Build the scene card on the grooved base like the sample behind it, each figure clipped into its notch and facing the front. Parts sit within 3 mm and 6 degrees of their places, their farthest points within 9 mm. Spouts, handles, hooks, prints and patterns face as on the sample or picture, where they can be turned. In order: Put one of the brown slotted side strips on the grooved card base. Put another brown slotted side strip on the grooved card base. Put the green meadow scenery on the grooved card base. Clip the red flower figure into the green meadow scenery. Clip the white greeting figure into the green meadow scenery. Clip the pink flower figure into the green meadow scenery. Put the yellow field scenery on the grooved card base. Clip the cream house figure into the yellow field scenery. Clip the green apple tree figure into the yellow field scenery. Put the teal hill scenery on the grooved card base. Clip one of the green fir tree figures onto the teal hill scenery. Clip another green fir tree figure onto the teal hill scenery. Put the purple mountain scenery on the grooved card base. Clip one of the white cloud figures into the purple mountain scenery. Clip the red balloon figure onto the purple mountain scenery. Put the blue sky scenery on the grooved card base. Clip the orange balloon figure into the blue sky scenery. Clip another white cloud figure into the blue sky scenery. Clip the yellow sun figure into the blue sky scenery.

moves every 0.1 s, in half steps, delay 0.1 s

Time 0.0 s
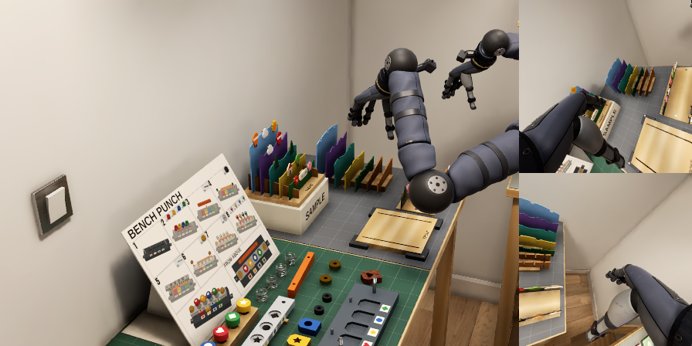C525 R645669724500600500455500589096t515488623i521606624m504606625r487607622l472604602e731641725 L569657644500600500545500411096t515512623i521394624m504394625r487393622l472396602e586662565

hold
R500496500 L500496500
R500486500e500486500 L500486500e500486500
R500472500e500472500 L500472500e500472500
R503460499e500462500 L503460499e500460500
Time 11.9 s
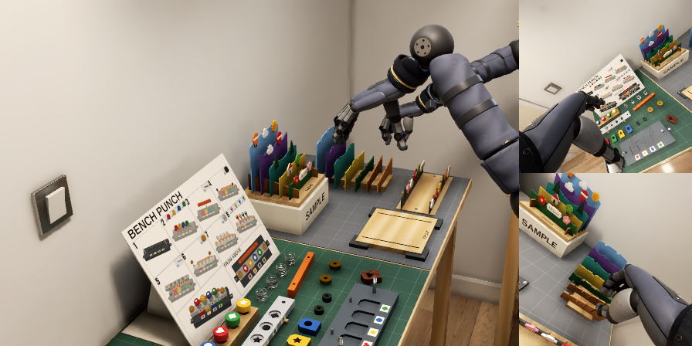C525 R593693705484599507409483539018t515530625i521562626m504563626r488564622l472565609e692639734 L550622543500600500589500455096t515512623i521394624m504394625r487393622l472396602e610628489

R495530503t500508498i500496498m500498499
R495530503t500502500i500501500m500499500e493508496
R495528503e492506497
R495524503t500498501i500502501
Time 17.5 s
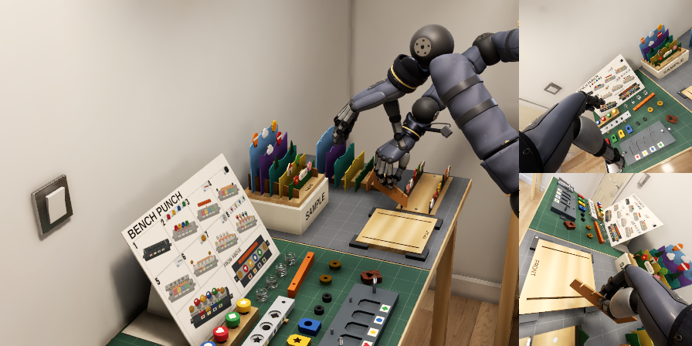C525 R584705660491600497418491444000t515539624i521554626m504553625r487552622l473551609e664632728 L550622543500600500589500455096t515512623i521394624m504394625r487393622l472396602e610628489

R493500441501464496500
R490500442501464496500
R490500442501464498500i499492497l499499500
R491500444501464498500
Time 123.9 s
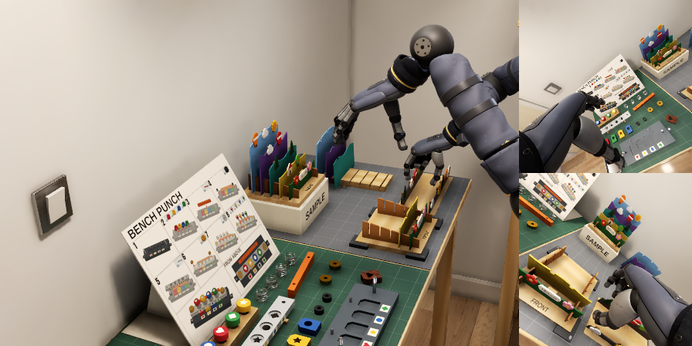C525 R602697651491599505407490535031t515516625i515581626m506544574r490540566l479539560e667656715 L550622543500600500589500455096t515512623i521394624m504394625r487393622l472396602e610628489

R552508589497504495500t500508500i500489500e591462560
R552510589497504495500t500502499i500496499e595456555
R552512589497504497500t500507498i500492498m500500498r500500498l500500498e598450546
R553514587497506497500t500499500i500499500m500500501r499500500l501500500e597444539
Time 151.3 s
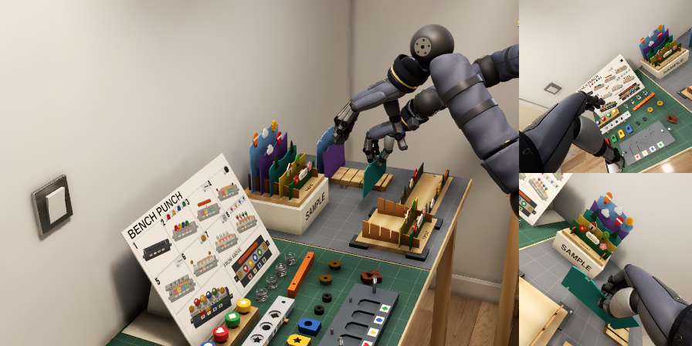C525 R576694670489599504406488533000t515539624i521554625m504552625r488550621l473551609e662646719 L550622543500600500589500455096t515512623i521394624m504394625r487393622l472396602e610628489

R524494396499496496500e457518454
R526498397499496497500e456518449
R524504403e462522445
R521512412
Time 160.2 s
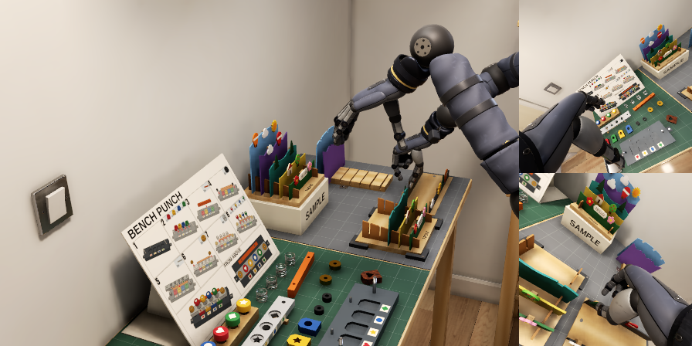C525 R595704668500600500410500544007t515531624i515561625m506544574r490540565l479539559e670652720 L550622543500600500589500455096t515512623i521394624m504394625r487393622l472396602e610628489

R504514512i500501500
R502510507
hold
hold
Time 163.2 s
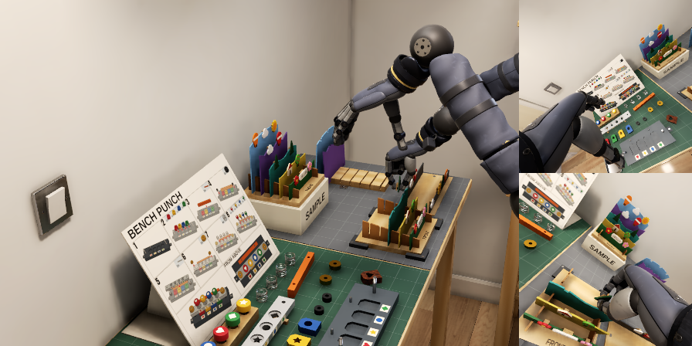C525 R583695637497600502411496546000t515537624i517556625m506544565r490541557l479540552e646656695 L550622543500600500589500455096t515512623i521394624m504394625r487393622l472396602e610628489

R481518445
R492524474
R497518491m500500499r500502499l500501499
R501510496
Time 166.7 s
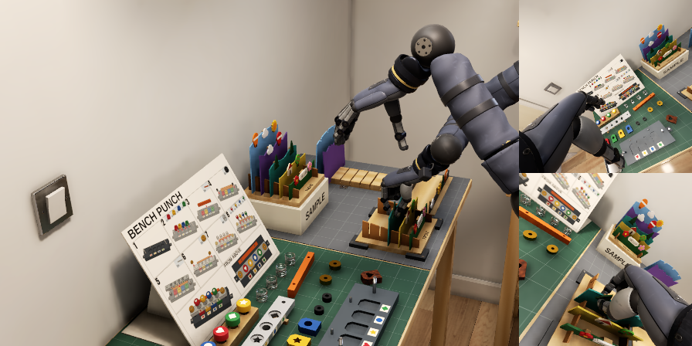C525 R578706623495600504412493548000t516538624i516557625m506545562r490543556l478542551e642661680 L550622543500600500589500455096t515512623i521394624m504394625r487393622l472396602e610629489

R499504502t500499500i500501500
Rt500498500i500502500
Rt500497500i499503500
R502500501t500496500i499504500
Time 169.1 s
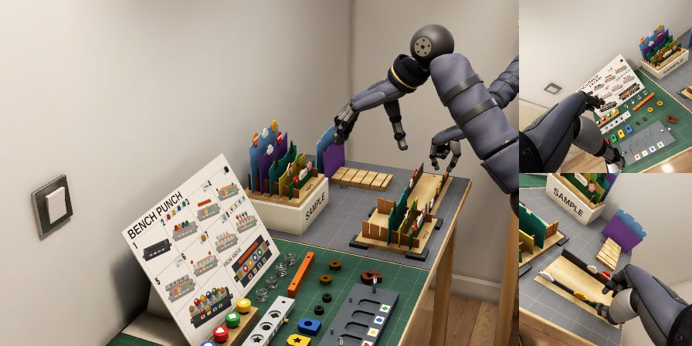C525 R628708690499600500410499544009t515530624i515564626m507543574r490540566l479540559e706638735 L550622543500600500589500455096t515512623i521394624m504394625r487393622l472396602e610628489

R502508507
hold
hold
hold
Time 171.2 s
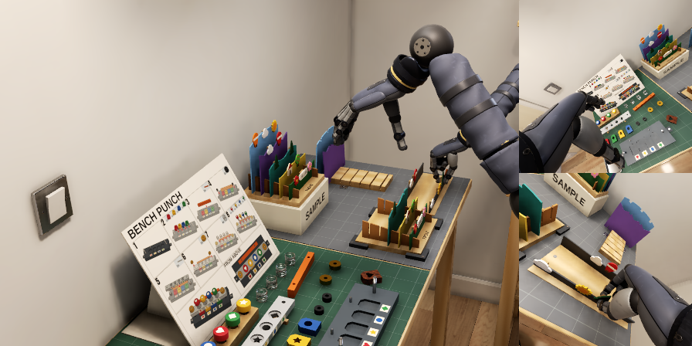C525 R627718692500600500410500544000t515536624i516556626m507543571r490540563l479540556e706642733 L550622543500600500589500455096t515512623i521394624m504394625r487393622l472396602e610628489

R455450447500502500500m500500497r500500497l500501498e436520489
R445454437502502501500e422532480
R441458430m500500497r500501497l500500498e413534471
R442464428501502503500e409532463
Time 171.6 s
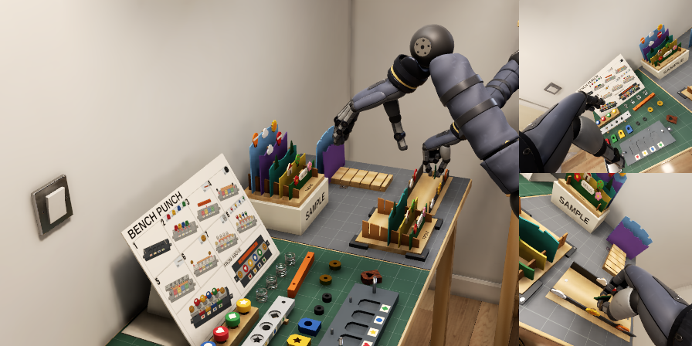C525 R617707679499600501411499545000t515536624i516556626m507543567r490540559l479541554e693646731 L550622543500600500589500455096t515512623i521394624m504394625r487393622l472396602e610628489

R442468428501502503500m500500497l500501498
R440470429r499501498l500501498
R438474426501500503500
R438480426501502503500m500501498r500501499e413516439
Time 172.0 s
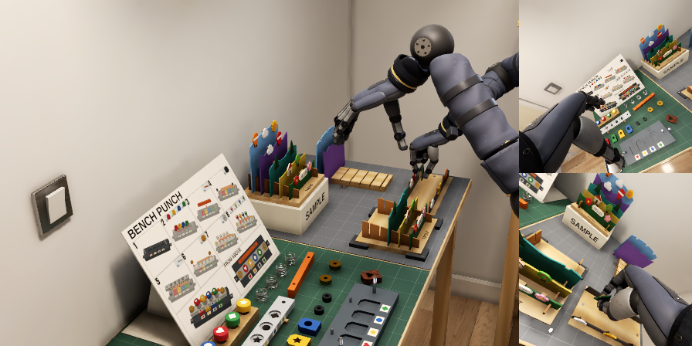C525 R604700663498600502411497546000t515536624i516556626m507544564r490541557l478542552e673652721 L550622543500600500589500455096t515512623i521394624m504394625r487393622l472396602e610628489

R443486430e421510440
R450494437e437510443
R464504456e461508459
R482512477
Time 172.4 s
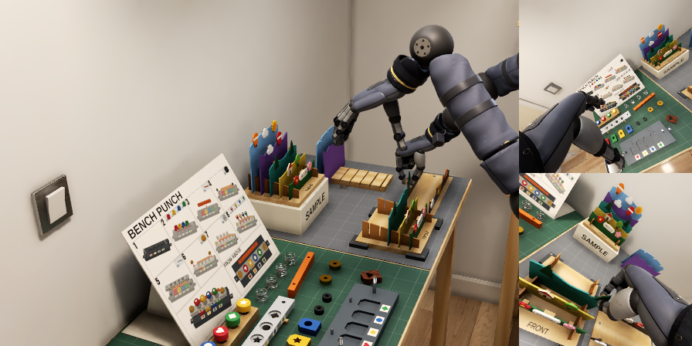C525 R592698648497600502411497546000t515536624i516556626m507545563r490542556l478542551e656656708 L550622543500600500589500455096t515512623i521394624m504394625r487393622l472396602e610628489

R492512491
R497506497
hold
hold
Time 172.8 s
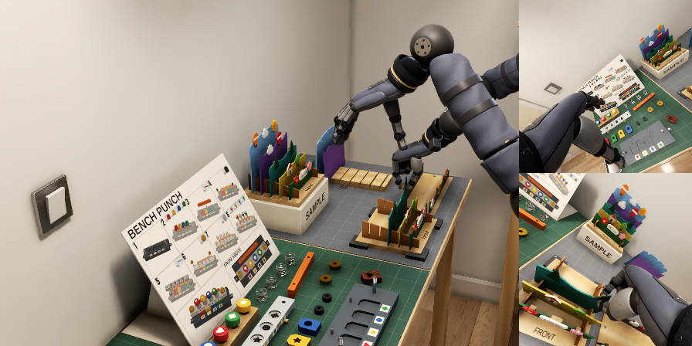C525 R590699647497600502411496546000t515536624i516556626m507545563r490542556l478542551e654657704 L550622543500600500589500455096t515512623i521394624m504394625r487393622l472396602e610628489

hold
hold
hold
R501504503501496503500
R501508503503494505500
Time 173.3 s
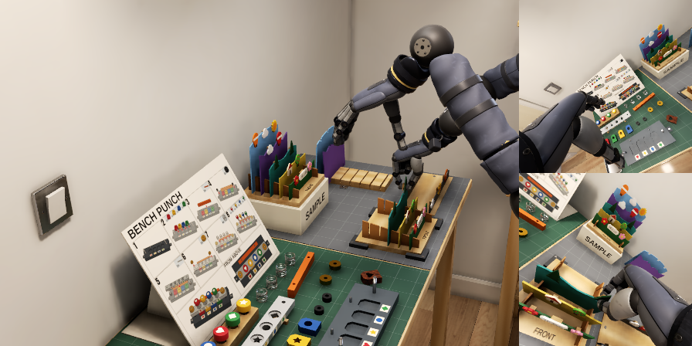C525 R590699647497600502411496546000t515536624i516556626m507545563r490542556l478542551e654657704 L550622543500600500589500455096t515512623i521394624m504394625r487393622l472396602e610628489

R502510501
R502508501501498503500
R497508501
R497508501
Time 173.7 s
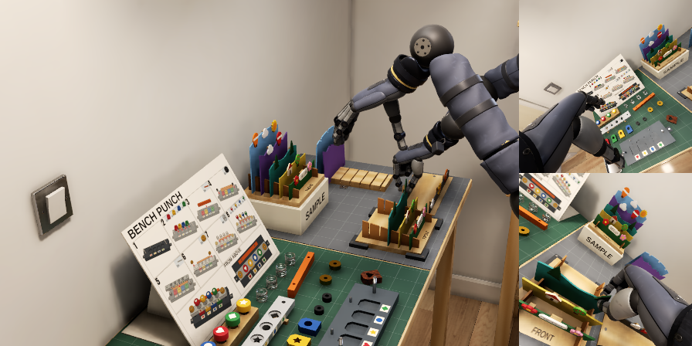C525 R590701647494600504410493544000t515536624i516556626m507545563r490542556l478542551e655657705 L550622543500600500589500455096t515512623i521394624m504394625r487393622l472396602e610628489

R499510502
R500514500
R500510500
hold
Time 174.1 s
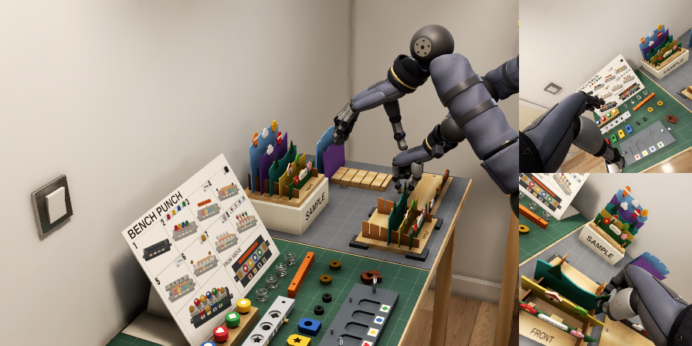C525 R590703647494600504410493543000t515536624i516555626m507545563r490542556l478542551e656658705 L550622543500600500589500455096t515512623i521394624m504394625r487393622l472396602e610628489

hold
hold
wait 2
R500508500t503515495i503486494r499501500
R502516501t503516495i503485494
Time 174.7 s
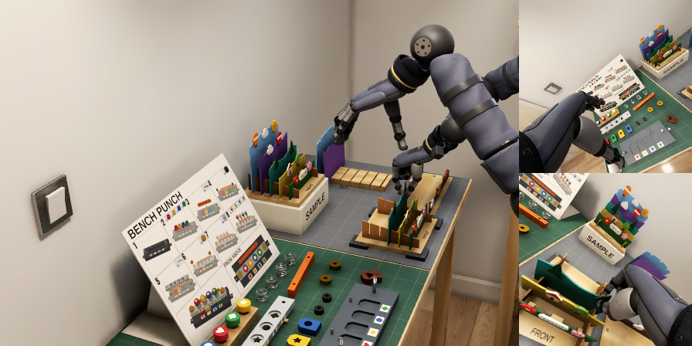C525 R590704647494600504410493543000t515536624i516555626m507545563r490542556l478542551e656658705 L550622543500600500589500455096t515512623i521394624m504394625r487393622l472396602e610628489

R503520499
R503518499
R501514498
hold
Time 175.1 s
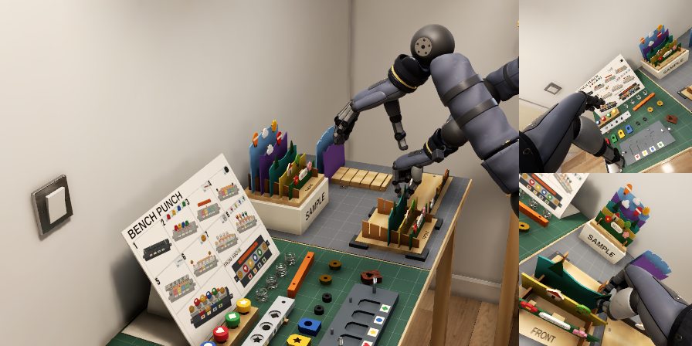C525 R590706647493600504410492543000t515537624i517556626m507545563r490543556l478542551e656659705 L550622543500600500589500455096t515512623i521394624m504394625r487393622l472396602e610628489

hold
hold
R502508501t501507498i500492497
R502504501t501500500i500500501
R500502500t500498500i500501500
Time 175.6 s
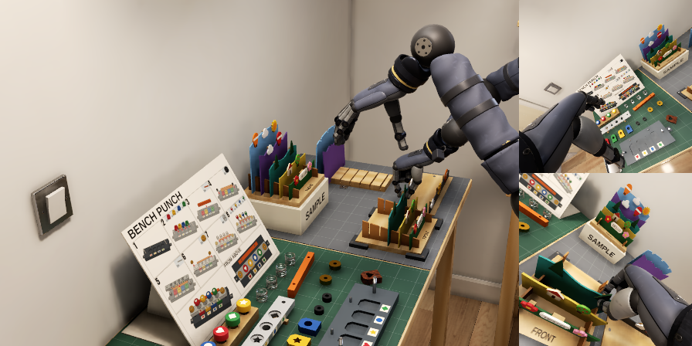C525 R590706647493600504410493543000t515537624i516557626m507545563r490543556l478542551e656659705 L550622543500600500589500455096t515512623i521394624m504394625r487393622l472396602e610629489

R500500500t500497500i501502499
R500490500t500496500i500503499
R500474500t500494500i499507499m500500502r500499502l500499501e490486505
R500460500t500496500m500499507r500499504l501497503
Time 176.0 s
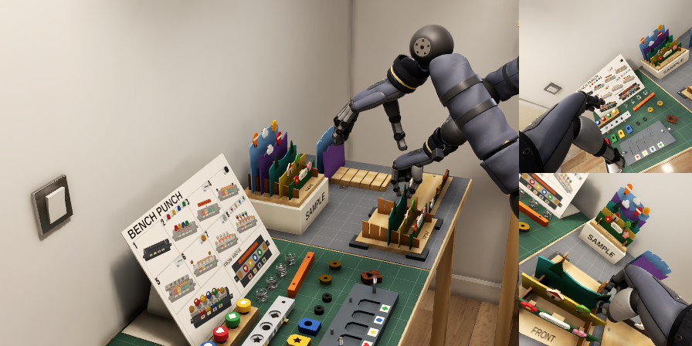C525 R590705647494600504410493543004t515533624i517560626m507545563r490543556l478542551e656659705 L550622543500600500589500455096t515512623i521394624m504394625r487393622l472396602e610628489

R502454501i499503500m500499505l501498505
R502458501t500499500m500498505r500499506
R500470500m500499504l500500502
R500484500r500499504l500500502
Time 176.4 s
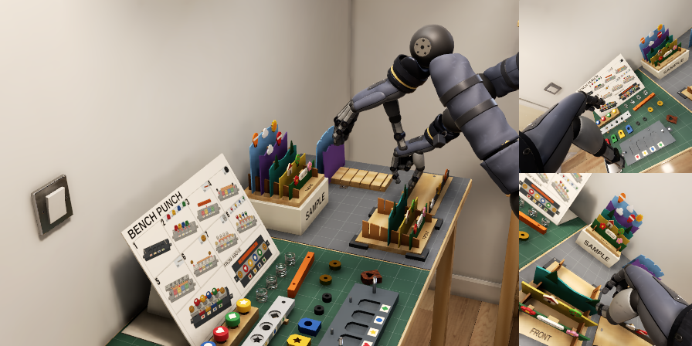C525 R590696647494600504410493543009t515530624i516565625m507543569r490541561l479539556e654656706 L550622543500600500589500455096t515512623i521394624m504394625r487393622l472396602e610628489

Rm499500502r500500502
R500500500m499500502r500500502l501500502
Rm500501502
Ri499500500l500500501
Rt500495501i499506501m500500505r500499501l500500501
Rt499483503i500519503m499503521r500498512l501498505
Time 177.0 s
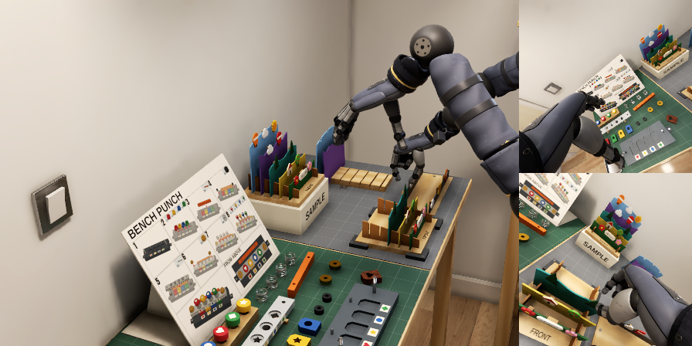C525 R590694647494600504410493543009t515529624i515565625m507543573r490541566l479539559e653655706 L550622543500600500589500455096t515512623i521394624m504394625r487393622l472396602e610628489

Rt500469501i501530500m497524542r499509538l501501527
Rt500466498i504531497m497555544r497545553l497525546
Rt501476496i506522496m499552526r498561540l492559538
Rt500488497m501536508r499549514l493561513
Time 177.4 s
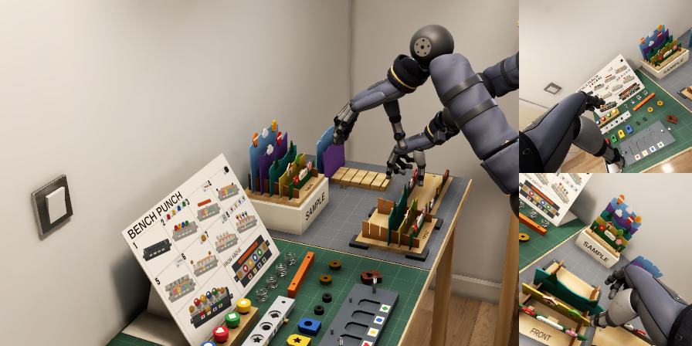C525 R590694647494600504410493543052t515506627i516590627m504556610r489542596l480537579e653655706 L550622543500600500589500455096t515512623i521394624m504394625r487393622l472396602e610628489

Rm501516500l497534496
Rr500512498l500513494
R499498502t500508501i500496501m500497499r500500499l500495502
R498490506t500516501i500488501m500489499r500491499l500489504
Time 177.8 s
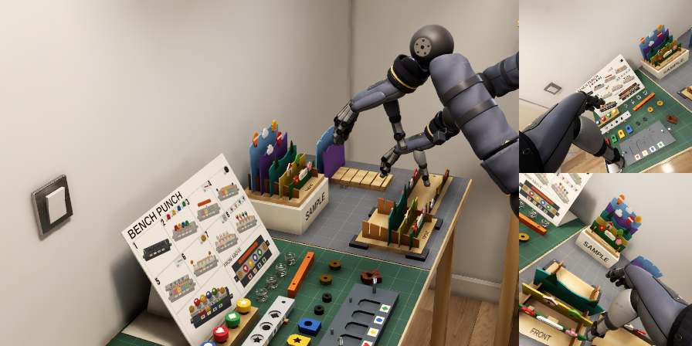C525 R590694647494600504410493543096t515488623i521606624m504604626r488600623l473597606e653655706 L550622543500600500589500455096t515512623i521394624m504394625r487393622l472396602e610628489

R496482513t500515501i500485501m500488500l500491504
R488478530t500512500i500488500m500488500r500489500l500491501
R480478546501498503500t500512500i500489500m500488500r500488500l500488500e509474530
R473482561503498505500t500512500i500488500m500488500r500488500l500489500e516470539
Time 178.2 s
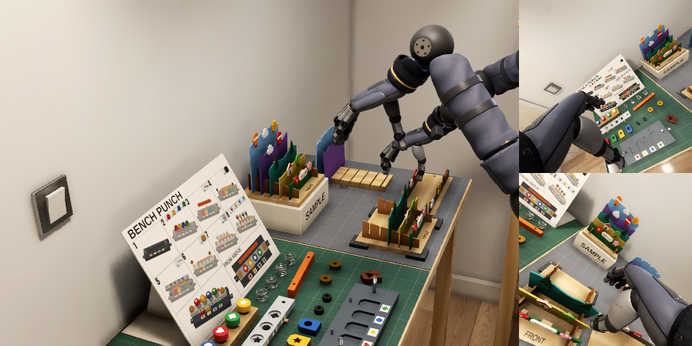C525 R588691650494600504410493543071t515505625i521590625m504592625r488592622l473588609e654653708 L550622543500600500589500455096t515512623i521394624m504394625r487393622l472396602e610628489

R470486570503498505500t500511500i500488500m500488500r500488500l500489500
R469490574501498504500t500509500i500488500m500488500r500488500l500488500
R469494574503498505500t500509500i500488500m500488500r500488500l500489500
R469496574502500507500t500509500i500487500m500488500r500488500l500495500
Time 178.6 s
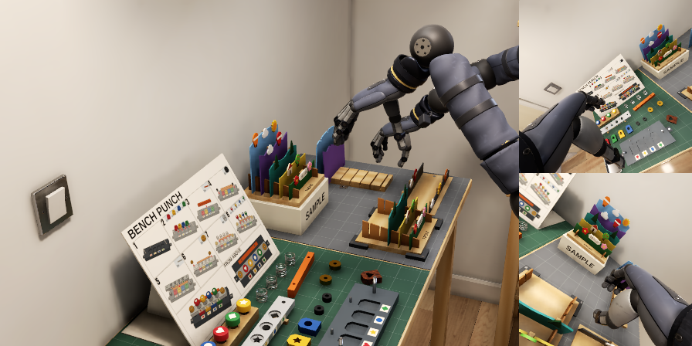C525 R582688665491599505410489542041t515519625i521575626m504576625r488576622l472571609e658647717 L550622543500600500589500455096t515512623i521394624m504394625r487393622l472396602e610628489

R469498574502500507500t500510500i500494500m500489500l500496500
R469500574503498505500t500504500i500494500m500495500r500494500e521478526
R467500573503498505500t500505500m500497500e518478523
R467500571503498505500t500503499i500497499r500498500e517484518
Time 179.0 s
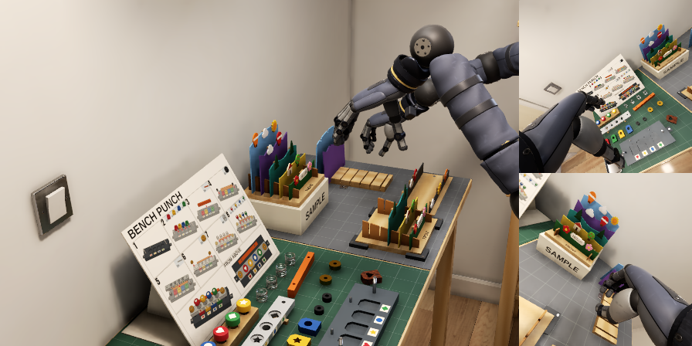C525 R574687681486599507410485541019t515529625i521564626m504562625r488564622l472564609e664643723 L550622543500600500589500455096t515512623i521394624m504394625r487393622l472396602e610629489

R469502572502498507500t501508498i500495498m500497499e516488514
R467504573502500507500t500501500i500499500m500499500
R467506573503500505500i500501501
R467508571503498505500
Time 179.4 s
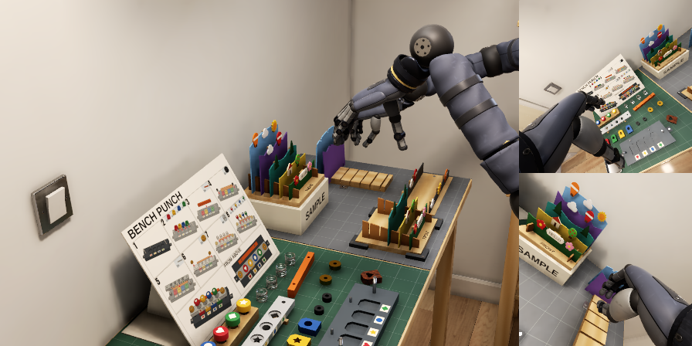C525 R567688697482598508410480539009t516535624i521559625m504560625r488562622l472563609e667640726 L550622543500600500589500455096t515512623i521394624m504394625r487393622l472396602e610628489

R467508571502498507500
R467510571
R468514569501500503500e492492499
R471516562501500503500e486492497
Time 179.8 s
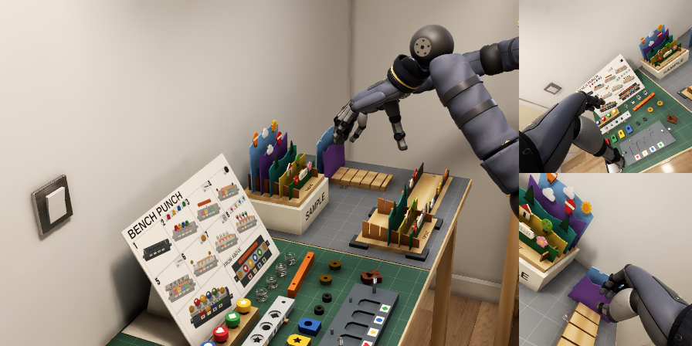C525 R559690713479597509410477538013t515533624i521560626m504561625r488562622l472563609e668639727 L550622543500600500589500455096t515512623i521394624m504394625r487393622l472396602e610628489

R475516550
R483514532
R490512516
R495510509
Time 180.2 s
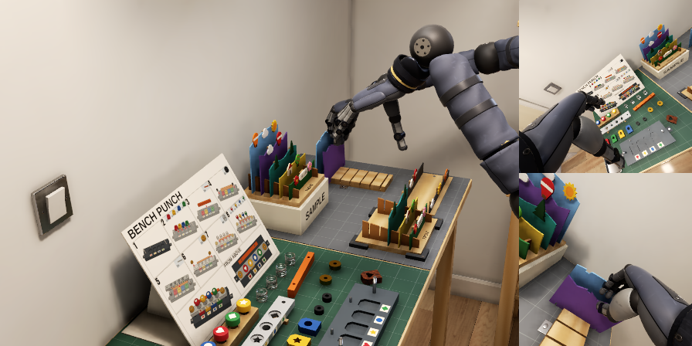C525 R553693725478597509411476538013t515533624i521560626m504561625r488562622l472563609e664638726 L550622543500600500589500455096t515512623i521394624m504394625r487393622l472396602e610628489

hold
R499502502
hold
hold
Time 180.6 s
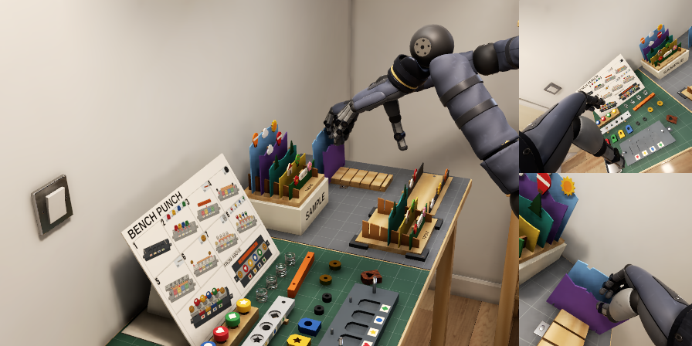C525 R553695726478597509411476538013t515533624i521560626m504561625r488562622l472563609e664639725 L550622543500600500589500455096t515512623i521394624m504394625r487393622l472396602e610628489

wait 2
R496512501
R493526502
R493532502
R497530501
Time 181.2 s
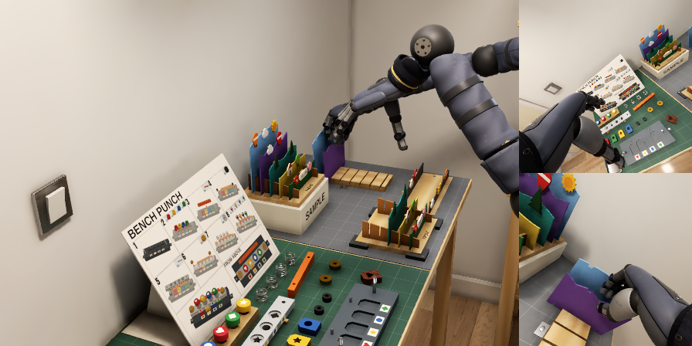C525 R552698726478597509411476538013t515533624i521560626m504561625r488562622l472563609e663640724 L550622543500600500589500455096t515512623i521394624m504394625r487393622l472396602e610628489

R503526499
R507526498t500504500i500495500m500497500r500495500l500495500
R503512499t500505500i500494500m500496500r500494500
Rt500505500i500494500m500495500r500494500l500494500
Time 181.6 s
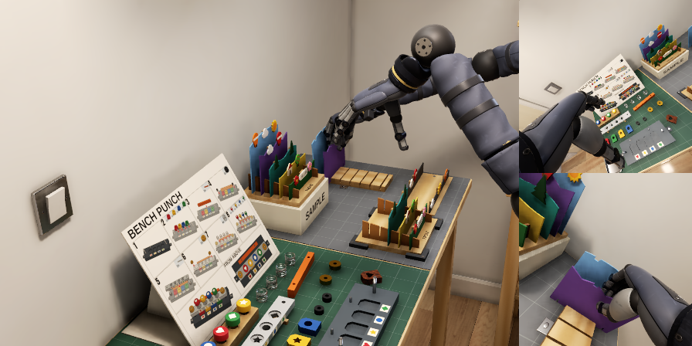C525 R552702726477597510411475538012t515533624i521560626m504559625r488561622l472563609e663643722 L550622543500600500589500455096t515512623i521394624m504394625r487393622l472396602e610628489

Rt500505500i500494500m500495500r500494500l500494500
Rt500505500m500495500r500495500
Rt500502499i500497499m499500500r500494499l501494500
Rt500507497i500496498m500500499
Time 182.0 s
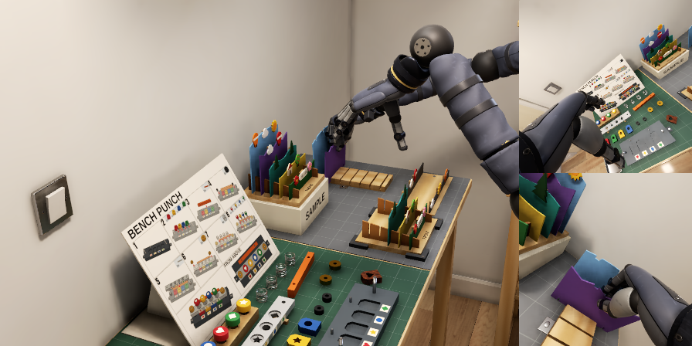C525 R552703725478597509411476538001t515538625i521553627m504553626r488553622l472554610e663643722 L550622543500600500589500455096t515512623i521394624m504394625r487393622l472396602e610628489

R499502502t501512495i499495497m500499498r500498499
Rt502515495l500499500
R500498500i500497498
R500488500498500493500i500497498
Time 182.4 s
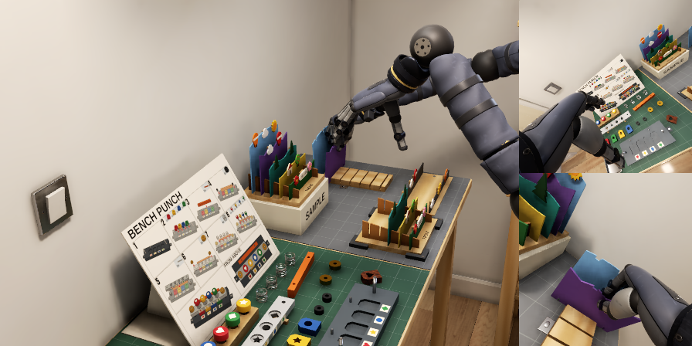C525 R552703725478597509411476538000t515536625i520550626m504552624r487550622l472551610e663643722 L550622543500600500589500455096t515512623i521394624m504394625r487393622l472396602e610628489

R501474496496500488500i500497498
R510462476494498492500e499472515
R521462450497498495500e511478516
R529464425499498497500
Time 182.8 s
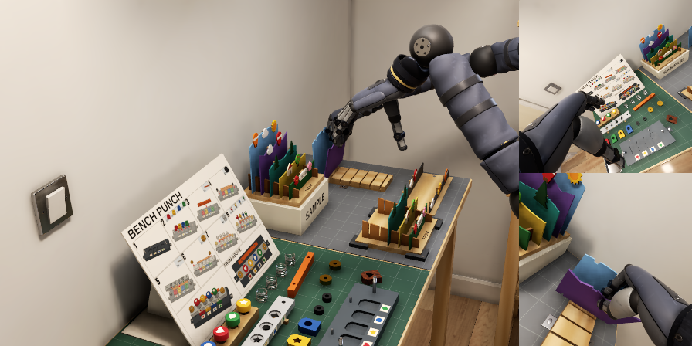C525 R553699723484598506409482538000t515537625i521550626m504552624r487551622l472551610e662639724 L550622543500600500589500455096t515512623i521394624m504394625r487393622l472396602e610628489

R531466409499496497500
R529472402499496496500
R528476400499496496500
R528480398497496497500
